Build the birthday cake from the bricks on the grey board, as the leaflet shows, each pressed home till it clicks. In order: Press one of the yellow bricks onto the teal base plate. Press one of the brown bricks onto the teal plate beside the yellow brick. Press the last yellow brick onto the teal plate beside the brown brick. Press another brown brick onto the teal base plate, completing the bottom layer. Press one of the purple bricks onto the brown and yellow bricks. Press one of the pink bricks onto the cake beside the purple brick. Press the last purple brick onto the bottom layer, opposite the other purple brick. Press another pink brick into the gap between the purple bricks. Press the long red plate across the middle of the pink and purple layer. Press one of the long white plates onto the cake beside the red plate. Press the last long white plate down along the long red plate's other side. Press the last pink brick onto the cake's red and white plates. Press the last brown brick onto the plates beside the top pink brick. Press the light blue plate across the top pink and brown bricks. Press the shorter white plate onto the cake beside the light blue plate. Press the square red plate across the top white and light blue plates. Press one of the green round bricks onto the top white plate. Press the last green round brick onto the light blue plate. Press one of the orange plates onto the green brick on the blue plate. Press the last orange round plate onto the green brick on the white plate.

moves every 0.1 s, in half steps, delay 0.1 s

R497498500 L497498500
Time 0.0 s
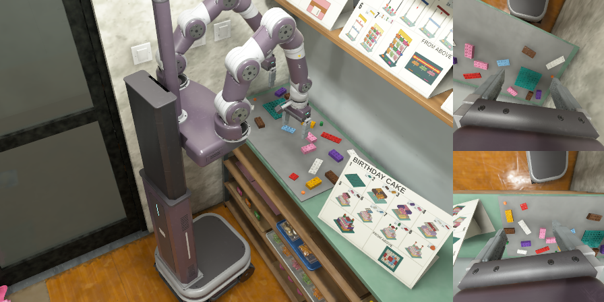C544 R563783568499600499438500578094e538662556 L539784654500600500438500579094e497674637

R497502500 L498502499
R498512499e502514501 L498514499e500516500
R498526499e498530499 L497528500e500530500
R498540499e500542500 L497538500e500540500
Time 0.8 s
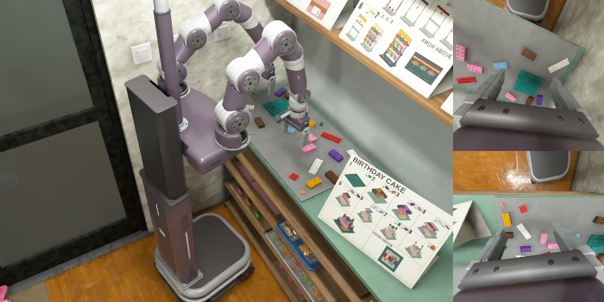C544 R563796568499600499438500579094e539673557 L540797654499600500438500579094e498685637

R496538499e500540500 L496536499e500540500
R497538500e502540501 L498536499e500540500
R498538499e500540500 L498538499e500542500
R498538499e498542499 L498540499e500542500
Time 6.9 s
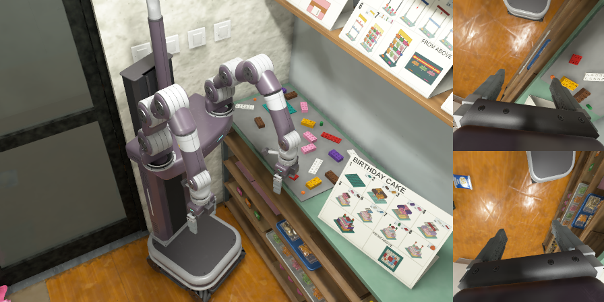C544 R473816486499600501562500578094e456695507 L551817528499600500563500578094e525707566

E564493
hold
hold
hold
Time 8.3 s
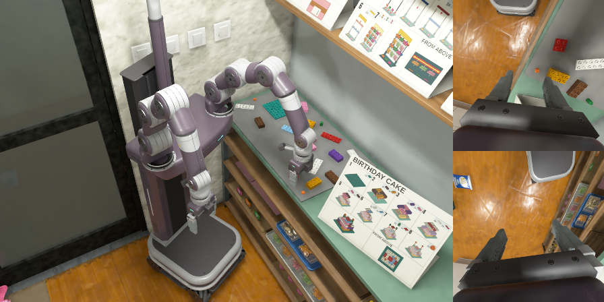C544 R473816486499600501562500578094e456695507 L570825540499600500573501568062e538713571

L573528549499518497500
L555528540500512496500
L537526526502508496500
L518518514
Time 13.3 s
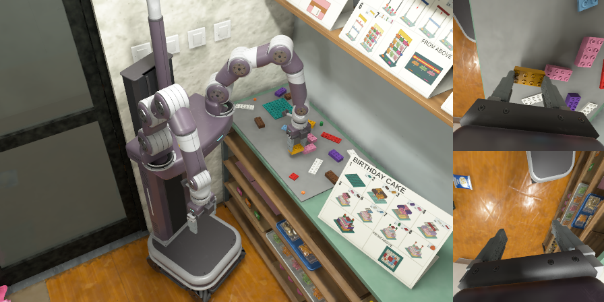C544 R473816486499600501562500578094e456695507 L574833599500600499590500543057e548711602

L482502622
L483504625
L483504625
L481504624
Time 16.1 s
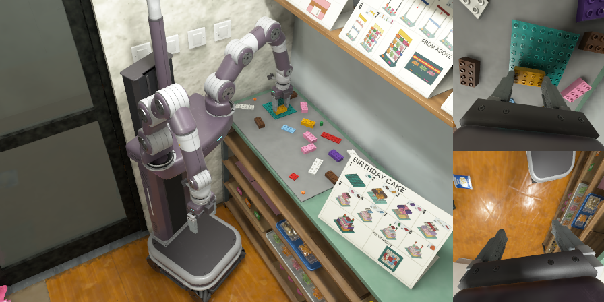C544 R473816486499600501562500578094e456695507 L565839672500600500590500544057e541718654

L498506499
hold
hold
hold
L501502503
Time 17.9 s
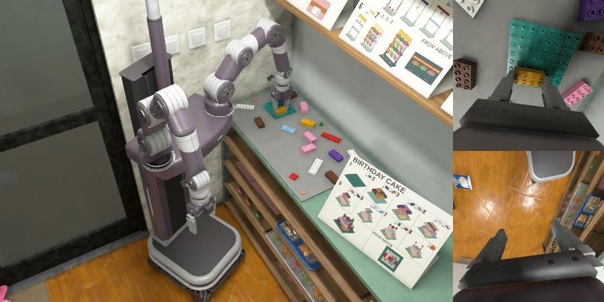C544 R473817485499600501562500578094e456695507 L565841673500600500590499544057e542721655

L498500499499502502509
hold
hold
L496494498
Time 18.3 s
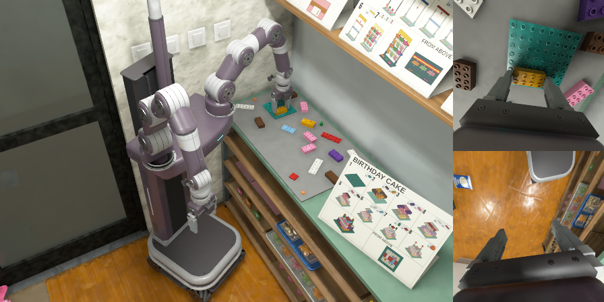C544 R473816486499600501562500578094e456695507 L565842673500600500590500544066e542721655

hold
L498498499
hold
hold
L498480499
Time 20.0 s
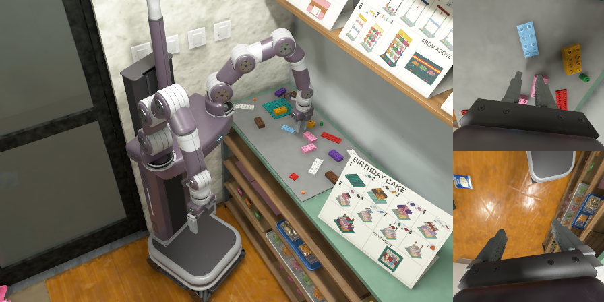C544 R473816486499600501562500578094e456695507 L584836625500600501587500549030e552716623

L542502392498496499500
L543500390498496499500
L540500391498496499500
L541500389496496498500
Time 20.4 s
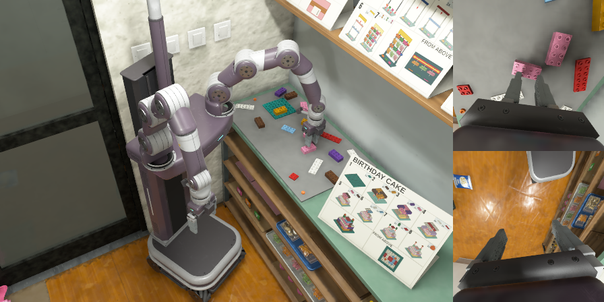C544 R473816486499600501562500578094e456695507 L593837602500600501585500552030e556719608

L540502391496496498500
L541500394498496499500
L541500394498496499500
L539502399498496499500
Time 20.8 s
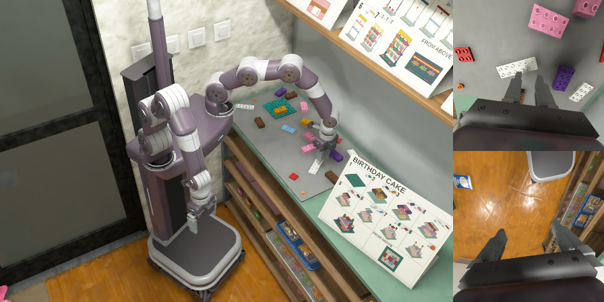C544 R473816486499600501562500578094e456695507 L602837578499600501584500555030e558726594

L535502410498496499500
L525500433
L517500457497498497500
L509502478
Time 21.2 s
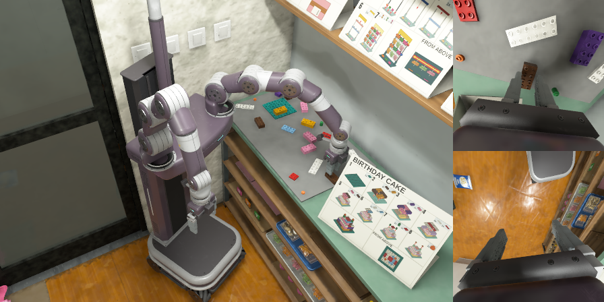C544 R473816486499600501562500578094e456695507 L609838561499600501582500557030e560736584

L500504494
L500502500
L499500502500500500500
hold
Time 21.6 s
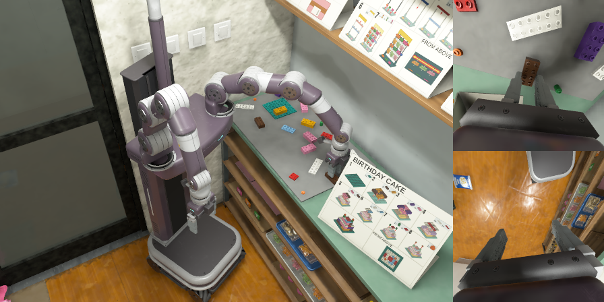C544 R473816486499600501562500578094e456695507 L610839560500600500582500557030e560737582

hold
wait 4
L497508503500510500500
L496516505500518500500
L497516503500514500500
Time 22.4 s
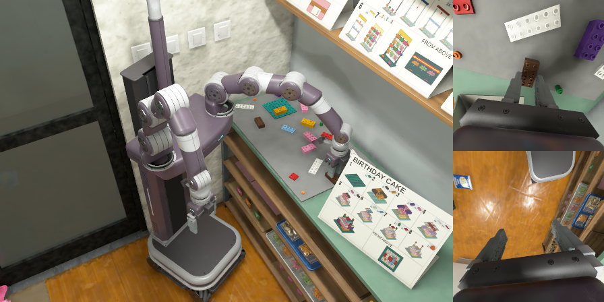C544 R473816486499600501562500578094e456695507 L609840560500600500585500553030e560738582

L499510502
L499504502
L497502501500500500497
L497502501
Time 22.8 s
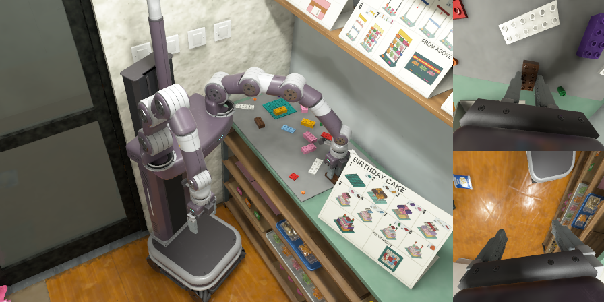C544 R473816486499600501562500578094e456695507 L609842560500600500587500549030e560740582

L498504499
hold
hold
L499500502500500500487
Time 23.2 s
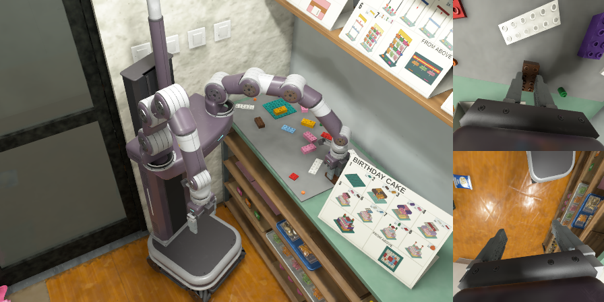C544 R473816486499600501562500578094e456695507 L609843560500600500587500549027e561741582

hold
hold
hold
L497482501501500498490
L496466505
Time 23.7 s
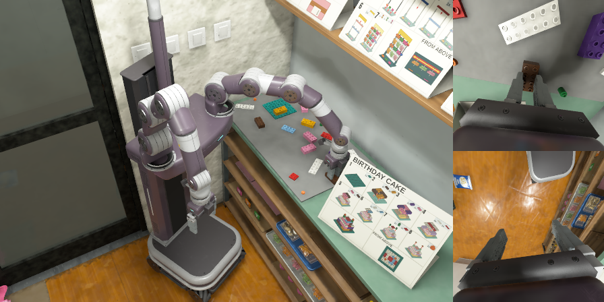C544 R473816486499600501562500578094e456695507 L609843560500600500587500549025e561741582

L488464525500500500500
L477472551
L464478578
L455482598
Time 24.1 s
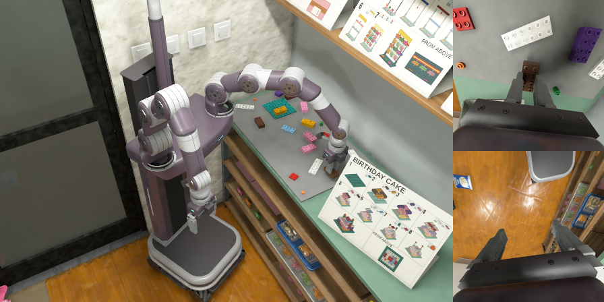C544 R473816486499600501562500578094e456695507 L607837565501600500587500549025e559733586

L451486608
Re500500500 L451486608501502503500e494452558
L452490608
L452494608502502501500
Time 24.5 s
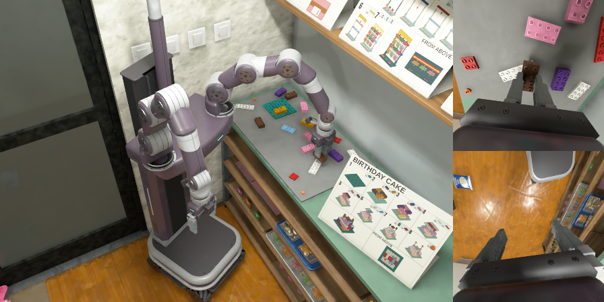C544 R473816486499600501562500578094e456695507 L596833590500600499588500548025e556718601

L450496607
L452496608502502501500
L452496608
L451496609502502501500
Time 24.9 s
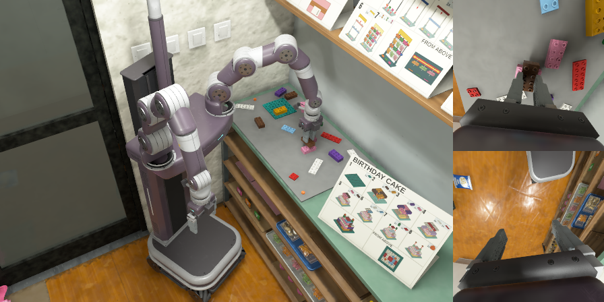C544 R473816486499600501562500578094e456695507 L588833610500600499588500547025e553714612

L451496609
L452496608
L452496608
L450496607502502501500
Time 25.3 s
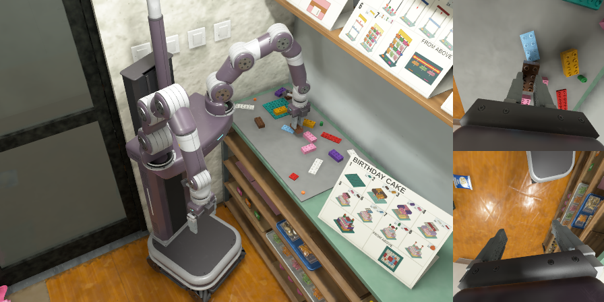C544 R473816486499600501562500578094e456695507 L577832636500600499589500547025e547711631

L452496608
L452496608504502502500
L450498607
L450498605
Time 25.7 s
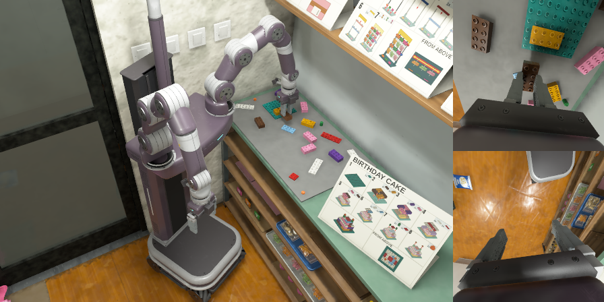C544 R473816486499600501562500578094e456695507 L568832656500600499589500545025e542711642

L455502600
L459504589502502501500
L468506567
L479506545
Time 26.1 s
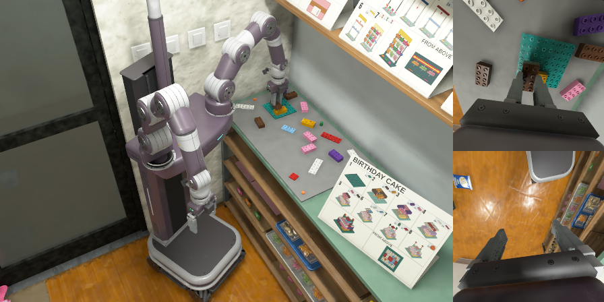C544 R473816486499600501562500578094e456695507 L559833677500600499590500545025e535713655

L488506523
L495506507
hold
hold
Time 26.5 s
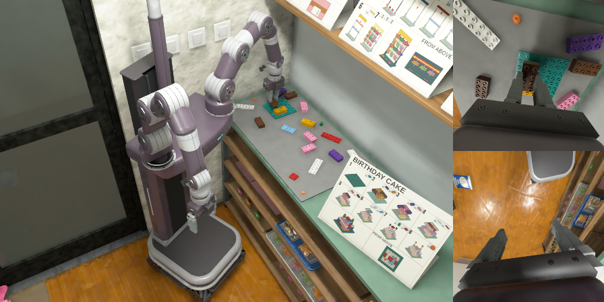C544 R473816486499600501562500578094e456695507 L556834683500600500590500544025e533715659

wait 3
L499498497
hold
L499498497
hold
hold
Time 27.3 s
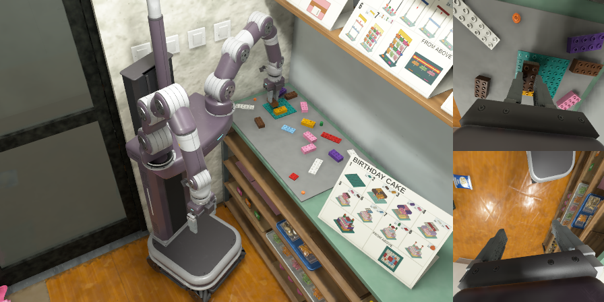C544 R473816486499600501562500578094e456695507 L556835683500600500590500544025e533715659

L499502497
L500508496
L499516497
L499520497
L502518496
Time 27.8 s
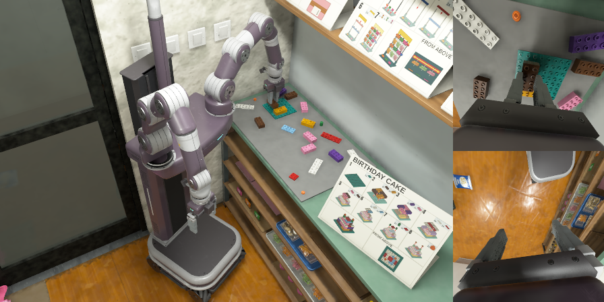C544 R473816486499600501562500578094e456695507 L556837682500600500590500544025e534717660

L500512494
L500506496
L499504497
hold
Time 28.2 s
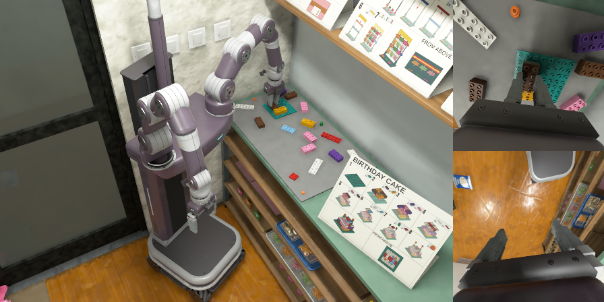C544 R473816486499600501562500578094e456695507 L556840682500600500590500544025e535719660

hold
hold
L496500498
L494500498
hold
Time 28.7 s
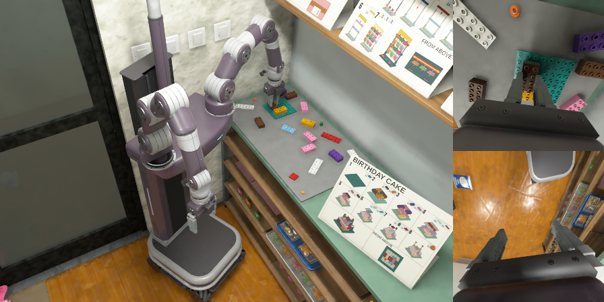C544 R473816486499600501562500578094e456695507 L556840682500600500590500544025e535719661

hold
L496500498
L498502499
L498508499
L498516499
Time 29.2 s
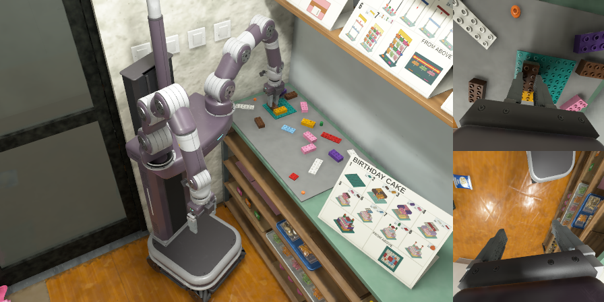C544 R473816486499600501562500578094e456695507 L556841682500600500590500544025e535719661

L498522499
L498526499
L498524499
hold
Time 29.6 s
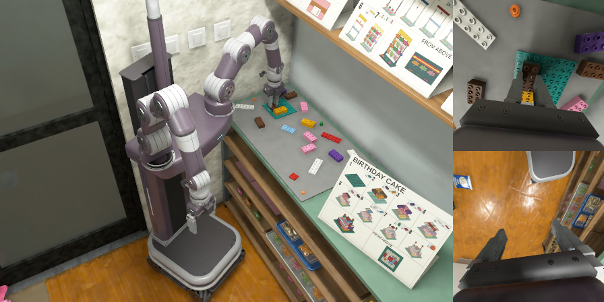C544 R473817485499600501562500578094e456695507 L556841682500600500590500544025e536721661

hold
L498510499
L498500499500500500510
L498498499500500500509
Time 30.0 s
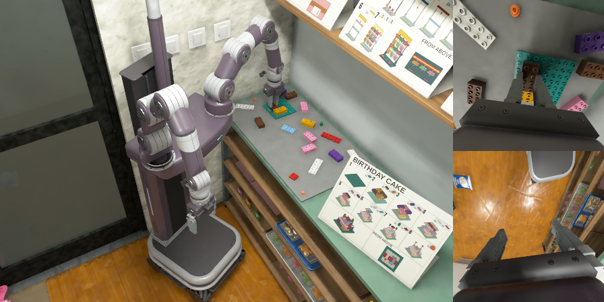C544 R473817486499600501562500578094e456695507 L556841682500600500590500544025e536721661

hold
hold
hold
hold
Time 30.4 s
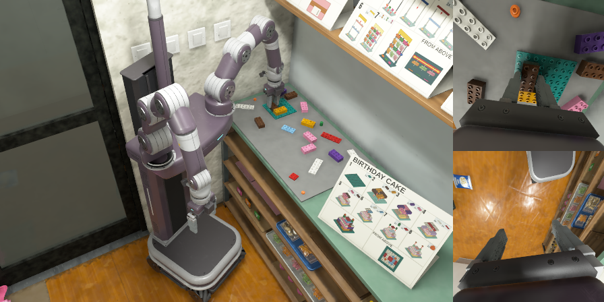C544 R473816486499600501562500578094e456695508 L556841682500600500590500544034e536720661

hold
L499480497
L502464496500498500500
L516466483500492500500
L536480469500486500497
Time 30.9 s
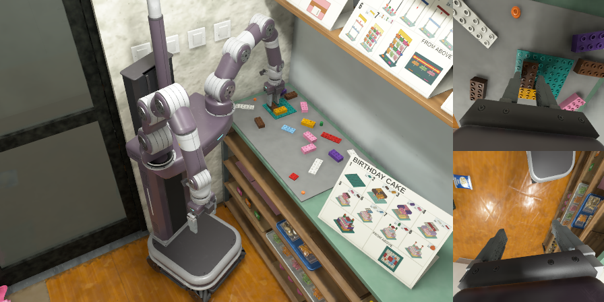C544 R473816486499600501562500578094e456695507 L557838681500600500589500545034e535717659

L558492454500478500500
L572500441498470499500
L579504435498468499500
L579504435498468499500
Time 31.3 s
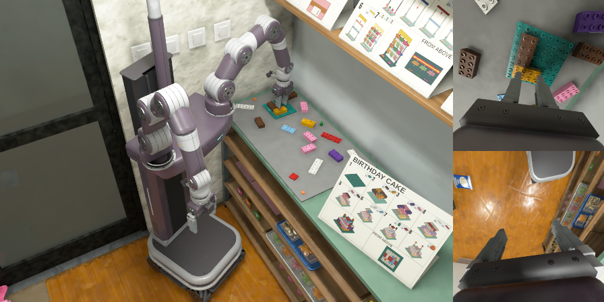C544 R473816486499600501562500578094e456695507 L568836672500600500581500559031e541717652

L577504434498468499500
L576502436499468497500
L570502440499470497500
L563504446499474497500
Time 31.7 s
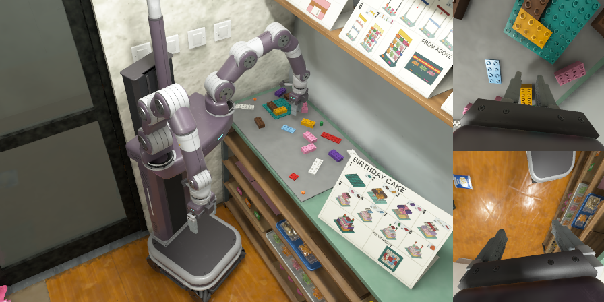C544 R473816486499600501562500578094e456695507 L585837658499600500565500576031e551720642

L546504461499480497500
L530504474499488497500
L514504486498494499500
L504504495
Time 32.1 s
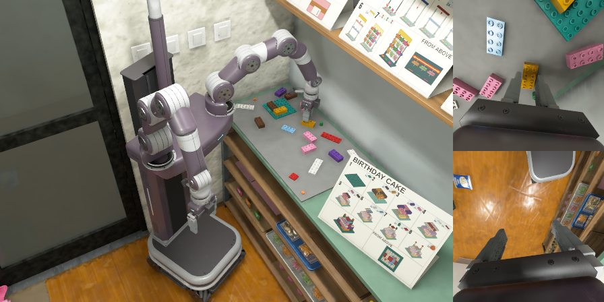C544 R473816486499600501562500578094e456695507 L596838649500600500552500585031e556724636

hold
L497498501501500498500
hold
hold
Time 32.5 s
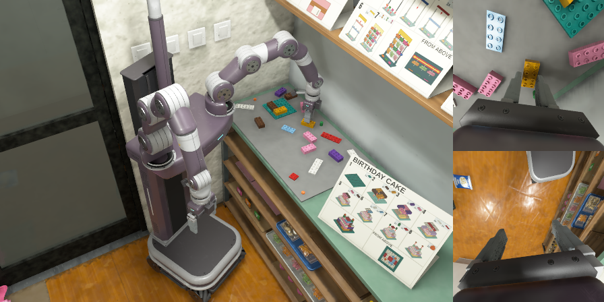C544 R473816486499600501562500578094e456695507 L596839649500600500551500586031e557725636

hold
hold
L502508501
L504516502
L501514503
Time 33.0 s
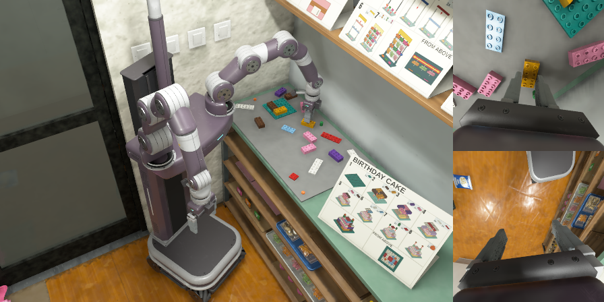C544 R473816486499600501562500578094e456695507 L597840649500600500551500586031e557726636

L497510501
L498504499
L498502499500500500496
L498502499
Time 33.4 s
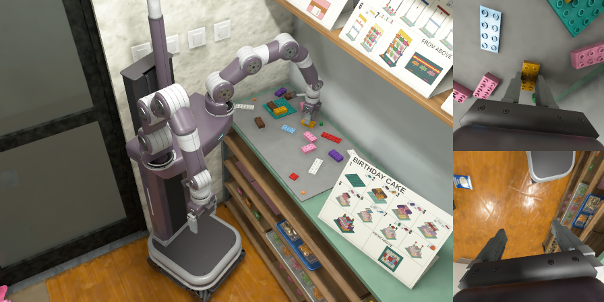C544 R473816486499600501562500578094e456695507 L597842649500600500551500586031e558728636

L497502501
hold
L496500500500500500487
hold
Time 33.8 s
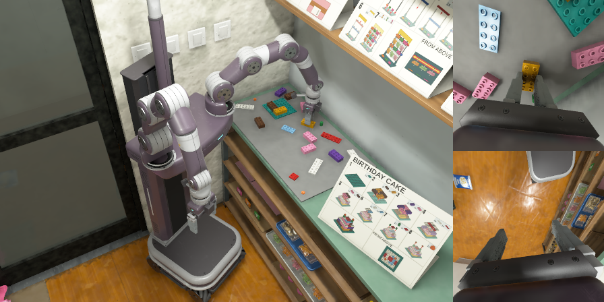C544 R473816486499600501562500578094e456695507 L597843649500600500551500586027e558729636

hold
hold
L498484499500500500490
L495466502500498500500
L483460519500486500500
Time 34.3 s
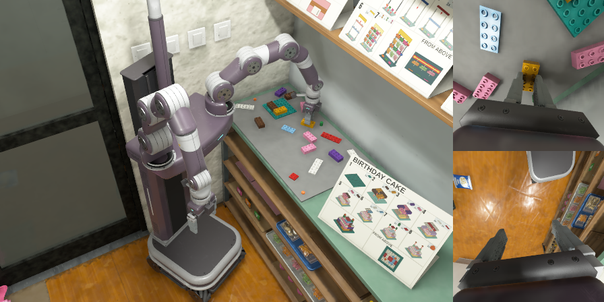C544 R473816486499600501562500578094e456695507 L597842649500600500551500586025e558728636

L467466538500472500500
L452470560500458500500
L439474574500450500500
L436478582500446500500
